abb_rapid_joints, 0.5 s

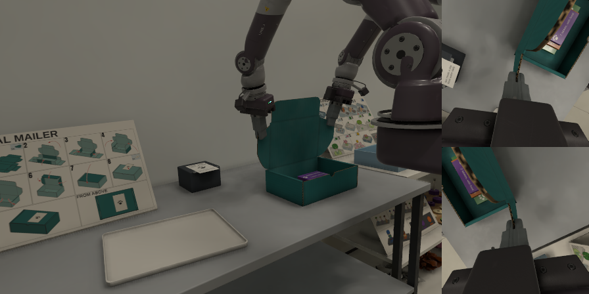R joints 3 30 19 91 27 35 -101, 522 -154 1001, 16 25 -95, 97 -24 10, 2. L joints 4 29 17 94 28 34 -101, 515 160 1003, 17 -25 -95, -96 -27 -10, 2. Torso joints 759. Base. Camera -204 710 1153, 85 -48 -20, -50 -86 -7
T_ROB_R: MoveAbsJ [2.9,29.9,18.6,90.9,27.3,34.8,-101.4], vmax, fine, tool0;
T_ROB_R: g_MoveTo 1.7;
T_ROB_L: MoveAbsJ [3.6,29.3,17.2,93.9,28.0,33.6,-101.2], vmax, fine, tool0;
T_ROB_L: g_MoveTo 1.7;
Set_torso [758.5];
Set_base [0.0,0.0,0.0];

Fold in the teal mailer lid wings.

T_ROB_R: MoveAbsJ [-5.3,26.0,16.3,102.1,12.9,21.6,-30.9], vmax, fine, tool0;
T_ROB_R: g_MoveTo 0.0;
T_ROB_L: MoveAbsJ [-4.8,26.2,14.8,104.0,14.1,21.4,-31.6], vmax, fine, tool0;
T_ROB_L: g_MoveTo 0.4;
Set_base [0.0,-0.2,0.0];
